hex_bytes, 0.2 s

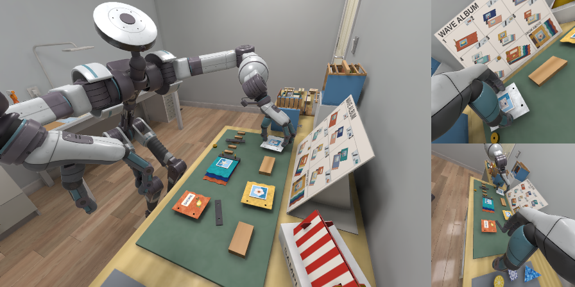R -227 283 282, -1 100 0, 84 1 55, 77, tips 21 9 153, 30 107 155, 6 107 154. L 233 462 734, 0 100 0, -82 1 57, 68, tips 21 -12 153, 30 -98 155, 6 -104 154. Camera 506, -4 53 85, 100 7 0

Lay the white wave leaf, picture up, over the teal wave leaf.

80080180080080080059B8008008008008008008008008008028007A48008008008D7800800800800800800800800800
